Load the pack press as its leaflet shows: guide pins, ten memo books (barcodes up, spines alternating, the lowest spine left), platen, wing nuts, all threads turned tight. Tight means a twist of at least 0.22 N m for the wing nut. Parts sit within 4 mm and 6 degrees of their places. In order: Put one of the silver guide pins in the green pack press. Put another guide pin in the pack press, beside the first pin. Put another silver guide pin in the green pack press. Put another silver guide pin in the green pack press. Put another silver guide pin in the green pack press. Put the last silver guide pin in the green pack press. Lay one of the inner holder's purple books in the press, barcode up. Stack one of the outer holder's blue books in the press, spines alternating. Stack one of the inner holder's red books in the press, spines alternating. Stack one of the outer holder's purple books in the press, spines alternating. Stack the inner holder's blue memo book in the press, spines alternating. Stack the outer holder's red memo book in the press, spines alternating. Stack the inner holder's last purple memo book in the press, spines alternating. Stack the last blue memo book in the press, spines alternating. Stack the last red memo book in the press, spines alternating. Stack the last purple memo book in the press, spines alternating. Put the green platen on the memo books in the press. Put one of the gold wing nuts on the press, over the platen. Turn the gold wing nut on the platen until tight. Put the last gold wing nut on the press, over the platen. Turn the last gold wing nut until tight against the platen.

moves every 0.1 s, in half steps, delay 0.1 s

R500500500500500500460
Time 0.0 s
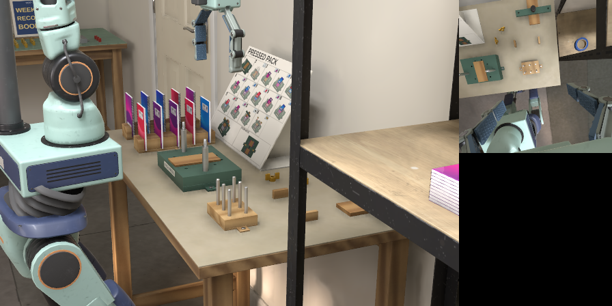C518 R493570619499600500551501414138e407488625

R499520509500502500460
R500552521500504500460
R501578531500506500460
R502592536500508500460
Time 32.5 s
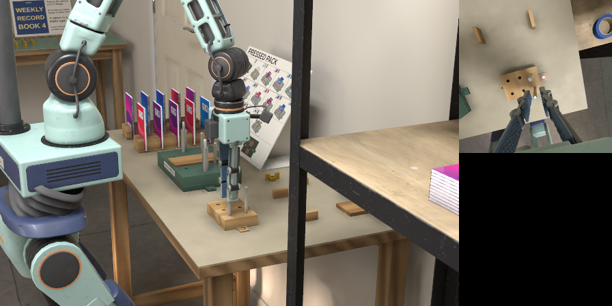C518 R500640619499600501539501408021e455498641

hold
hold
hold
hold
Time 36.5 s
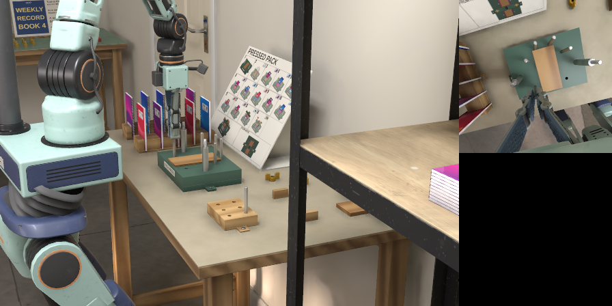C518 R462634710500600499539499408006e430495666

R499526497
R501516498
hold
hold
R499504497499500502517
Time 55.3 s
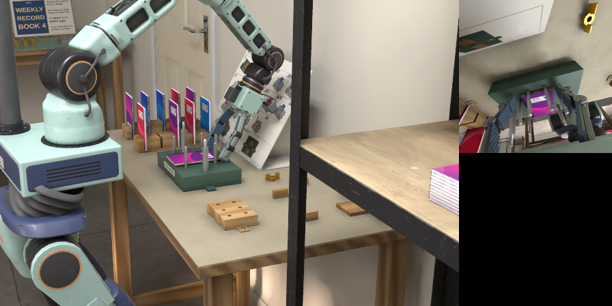C518 R491644710451585481539501408095e474529680

R506446501
R509416505
R508402507
R502398517501500494500
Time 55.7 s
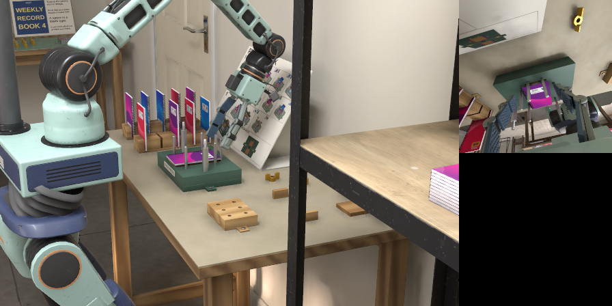C518 R492631711452585481539501408095e470522676

R488400528504500489500
R471410541508500482500
R458420557511500474500
R450434563514500469500
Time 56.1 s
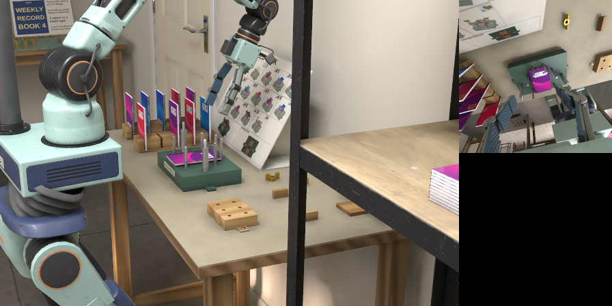C518 R490612716460590484539501408095e460512673

R446444566515500467500
R445446567515500467500
R446450566515500467500
R445456567515500467500
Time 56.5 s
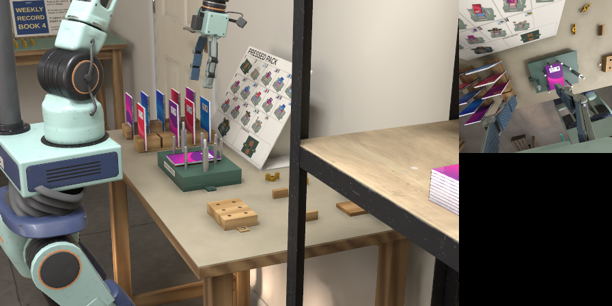C518 R477598732487599495539501408095e438498666

R443462566515500467500
R443474566515500467500
R443484566516500465500
R442494568516500465500
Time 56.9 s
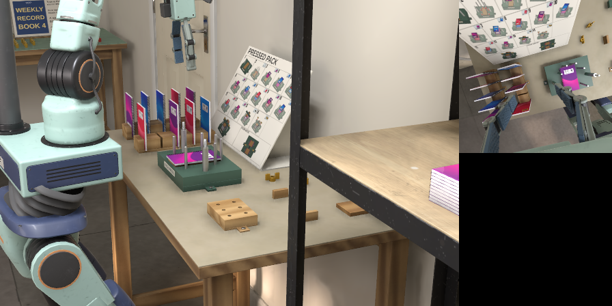C518 R465591747513599506539500408095e426494664

R442506564515500467500
R441516565515500467500
R442526564515500467500
R443536566516498465500
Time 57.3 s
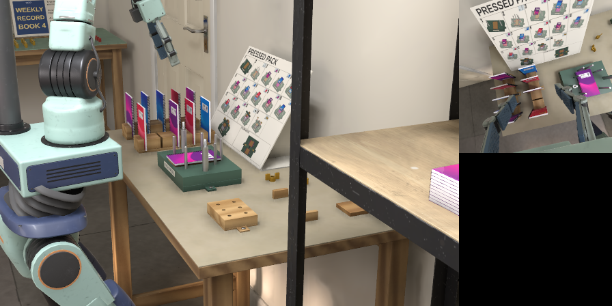C518 R452592761538591516538500408095e417496671

R443544566516498465500
R444550565516500465500
R444554565516500465500
R447552564516500465500
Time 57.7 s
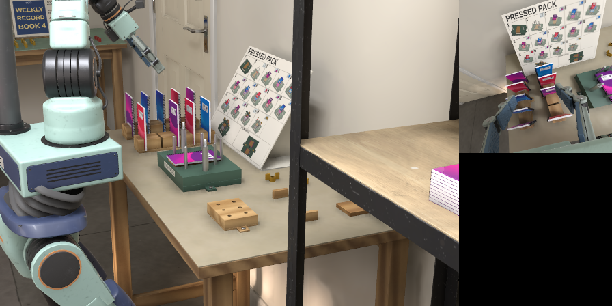C518 R440602776561575525539500408095e404505686

R447554564514500464500
R457554554513500470500
R474558538509500480500
R491546520506500490500
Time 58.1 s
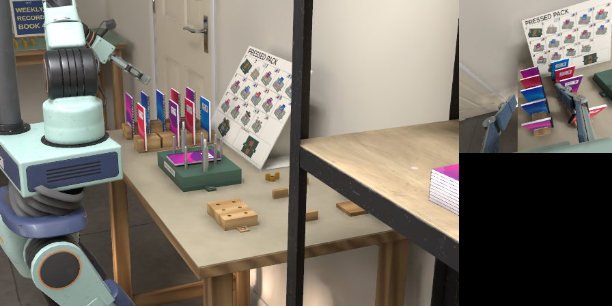C518 R430612787575558531538500408095e391519697

hold
R503504499
R501500498
hold
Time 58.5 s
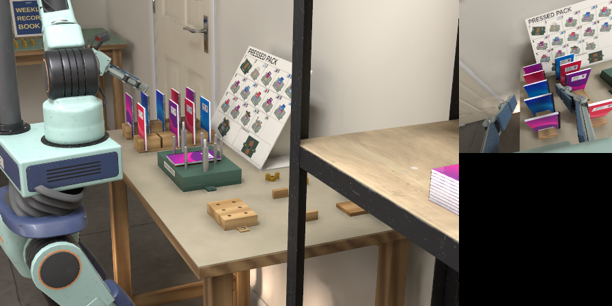C518 R428618790578554532538500408095e387525701

R503510499
R510528499
R514536499497500501500
R512530503
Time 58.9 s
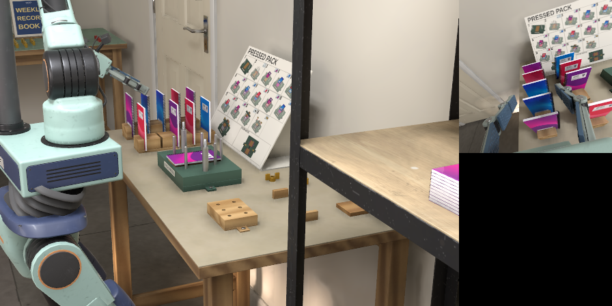C518 R429621790578554532538500408095e387527702

R508516502
hold
hold
hold
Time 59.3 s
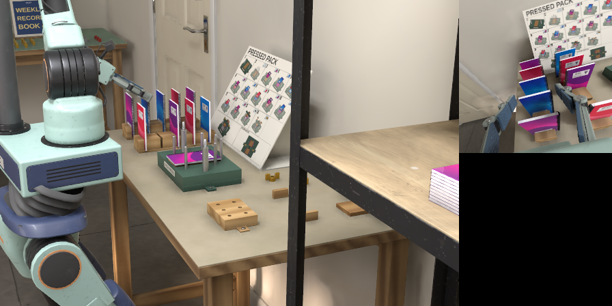C518 R431625790578554532538499408095e387529704

R500500500500500500477
hold
hold
hold
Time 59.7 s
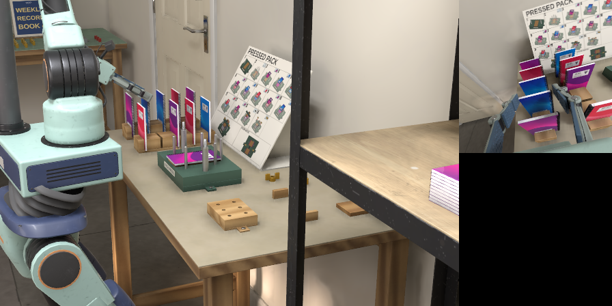C518 R431625790578554532538500408078e387529704

hold
hold
R500484500
R500456500
R500426500
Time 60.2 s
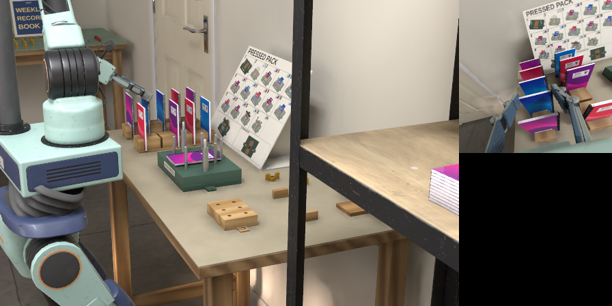C518 R431624790578554532538500408078e387528703

R500410500
R500402500
R503398499
R517408487498502508500
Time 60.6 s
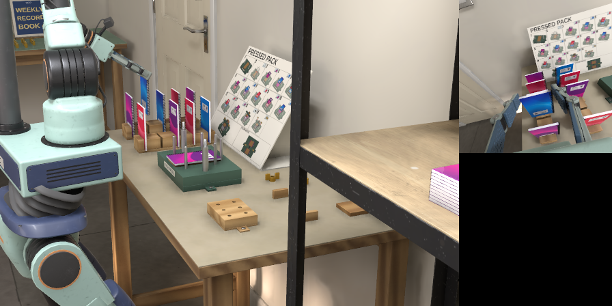C518 R431605790578555532538500408078e391518696

R537426464493502519500
R554454446488500528500
R560482440486500531500
R561500438485500533500
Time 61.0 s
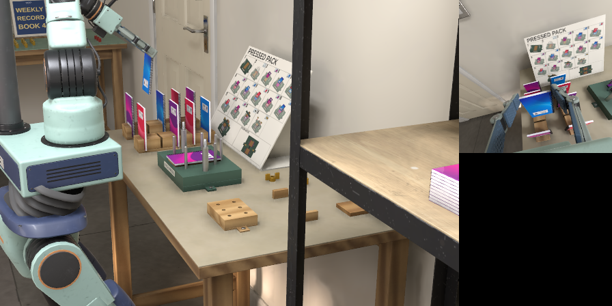C518 R438589783570566529538500408078e401505685

R560510436485500533500
R561512434485502533500
R560516436484502535500
R560520436484500535500
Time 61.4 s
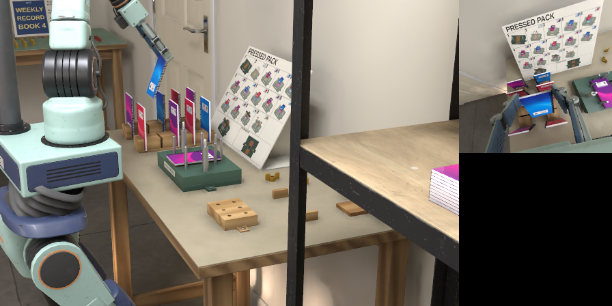C518 R451591769551583521539500408078e414497674

R558520436485500533500
R556524435485500533500
R555526433485500533500
R553530432485500533500
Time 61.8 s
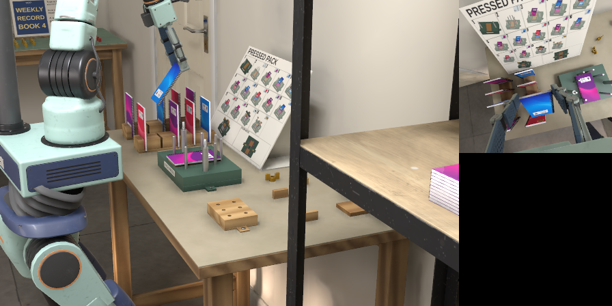C518 R465596753524597510539500408078e427496668

R551532432485500533500
R549532431484500532500
R548534429484500532500
R544536428485500533500
